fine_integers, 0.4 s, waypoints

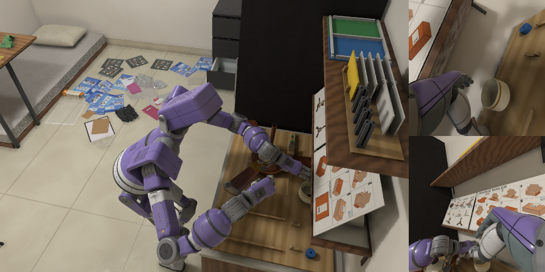R 494 -145 1169, 3 82 -57, 85 28 44, 11, tips 15 28 124, 15 65 125, 7 44 74, -10 40 66. L 655 97 939, 36 37 -86, -89 41 -19, 96, tips 15 27 114, 21 -120 115, 4 -121 117, -13 -121 112. Base. Camera 454 -946 2181, -17 69 -71, 97 23 -1
49391,-14471,116904,-12213,-21349,-11399,1135,1469,2796,12389,1503,6486,12536,669,4376,7416,-990,4028,6576,65473,9711,93893,-14608,21618,1513,9600,1534,2665,11443,2066,-12017,11498,400,-12123,11662,-1253,-12148,11244,0,0,0

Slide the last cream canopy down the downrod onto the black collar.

49386,-14477,116916,-12202,-21340,-11417,1145,1456,2807,12387,1493,6465,12533,664,4390,7423,-993,4050,6500,73800,7219,88613,-11103,19441,5729,9600,1534,2681,11432,2064,-12032,11491,402,-12138,11657,-1255,-12145,11248,-1,14,0
